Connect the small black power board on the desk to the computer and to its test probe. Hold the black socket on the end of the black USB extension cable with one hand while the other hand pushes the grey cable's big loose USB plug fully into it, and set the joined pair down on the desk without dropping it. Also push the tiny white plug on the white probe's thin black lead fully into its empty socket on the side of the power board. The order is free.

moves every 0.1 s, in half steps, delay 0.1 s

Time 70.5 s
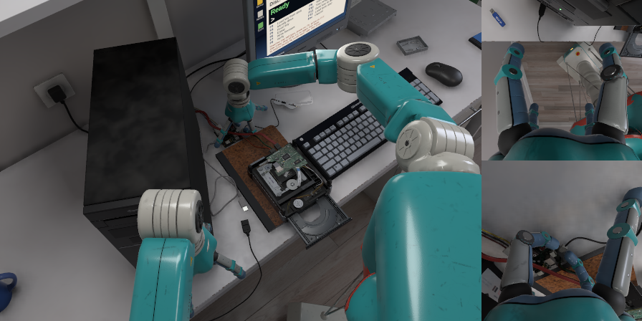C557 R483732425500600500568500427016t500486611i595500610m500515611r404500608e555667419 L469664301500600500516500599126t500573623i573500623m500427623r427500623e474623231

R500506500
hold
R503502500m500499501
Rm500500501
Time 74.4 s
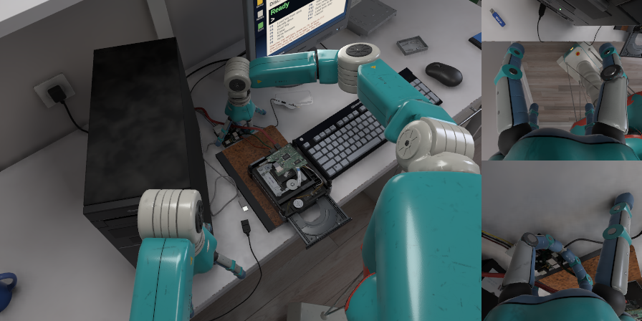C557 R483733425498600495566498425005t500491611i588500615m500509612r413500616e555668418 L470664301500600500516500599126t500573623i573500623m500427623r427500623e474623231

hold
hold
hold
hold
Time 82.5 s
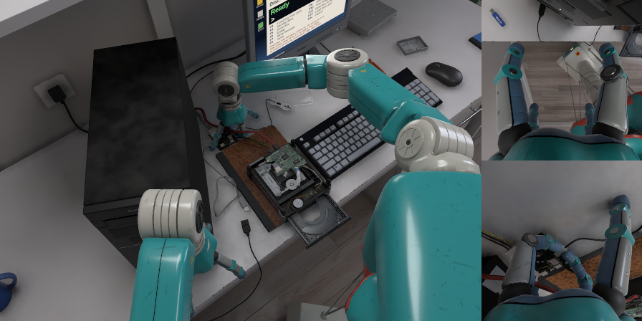C557 R478733422502600497567497425004t500492611i585500617m500509611r415500617e549669416 L470664301500600500516500599126t500573623i573500623m500427623r427500623e474623231

Ri495500503
hold
hold
hold
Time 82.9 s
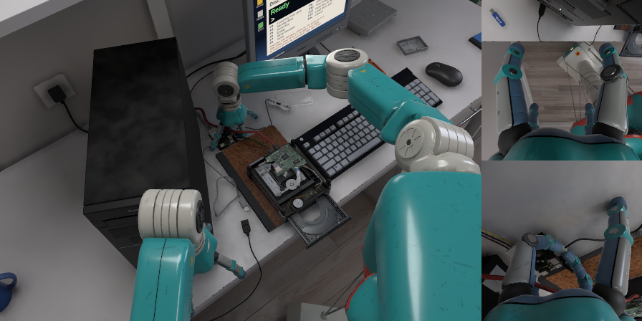C557 R478733422502600497567497425004t500492611i583500619m500509611r415500618e548669416 L470664301500600500516500599126t500573623i573500623m500427623r427500623e474623231

hold
R496502495498500501500
R495502494t500506496m500490494
hold
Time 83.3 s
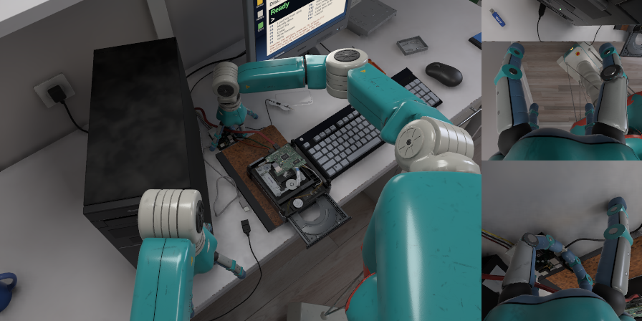C557 R478733422502600497567497425004t500492611i583500619m500509611r415500618e548669416 L470664301500600500516500599126t500573623i573500623m500427623r427500623e474623231

R495502494497500503500i496500502
R494502492t500505497m500491494
hold
hold
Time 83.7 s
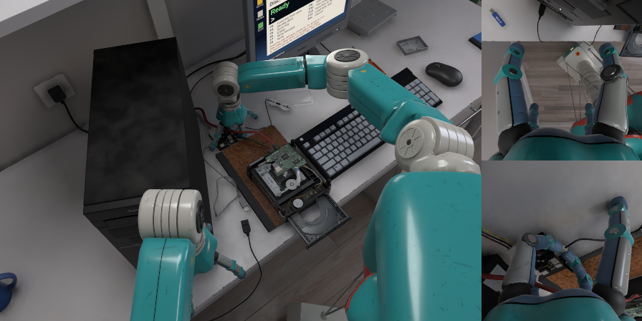C557 R478733422501600496567497425004t500492611i583500618m500509611r416500618e548669416 L470664301500600500516500599126t500573623i573500623m500427623r427500623e474623231

hold
R496500495497500500500
R497500497499500498500i494500503m500492495
R497500497499500498500t500504497
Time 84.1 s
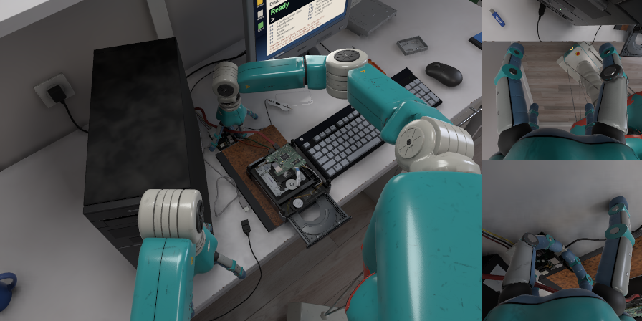C557 R478733422502600496567496425004t500492611i583500618m500509611r416500618e548669416 L470664301500600500516500599126t500573623i573500623m500427623r427500623e474623231

R499500496496500498500
R499502496496500498500m500493496r499500499
R497502497496500498500t500504498
Ri497500502r498500499
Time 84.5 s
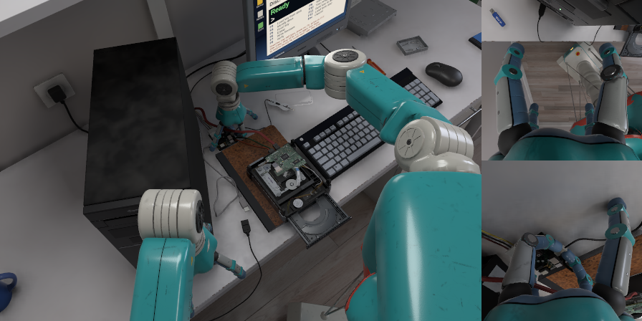C557 R478733422503600495567494426004t500492611i582500619m500509611r416500618e547669416 L470664301500600500516500599126t500573623i573500623m500427623r427500623e474623231

hold
hold
Ri498500501r497500498
R499504496t500506496m500490494
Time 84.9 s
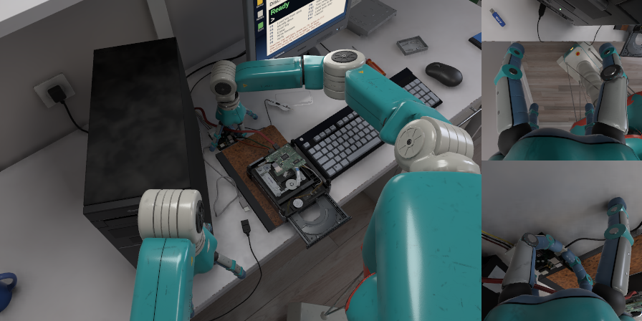C557 R478733422504600494567493426005t500492611i582500619m500510612r415500618e547669416 L470664301500600500516500599126t500573623i573500623m500427623r427500623e474623231

Rt500507495m500488492r499500499
R496504495i496500502
Ri495500503r501500501
R495504494r503500502
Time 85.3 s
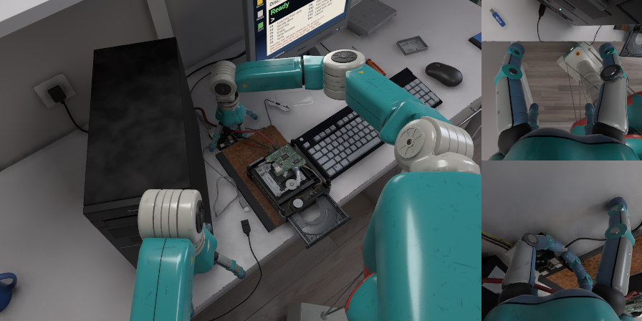C557 R478733421504600494567493426004t500492611i583500618m500509611r414500617e547669415 L470664301500600500516500599126t500573623i573500623m500427623r427500623e474623231

hold
R495504494
R495506494i496500502r502500501
hold
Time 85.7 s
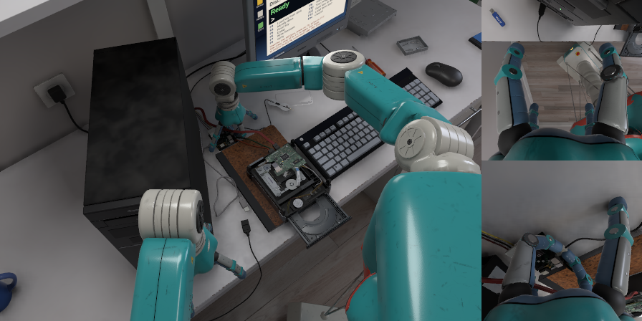C557 R478733421504600494567493426004t500492611i583500618m500509611r415500617e546670415 L470664301500600500516500599126t500573623i573500623m500427623r427500623e474623231

hold
R495504494i495500503r504500502
hold
R496504493500502500500
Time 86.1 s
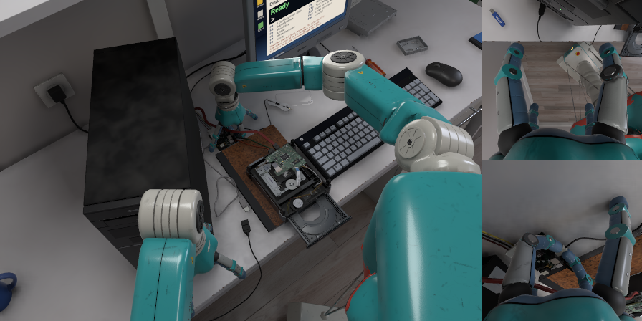C557 R477733421504600494567493426004t500492611i584500618m500509611r415500617e546670415 L470664301500600500516500599126t500573623i573500623m500427623r427500623e474623231

Rr505500503
R496506493498504501500
R498506491
R498506491498504501500
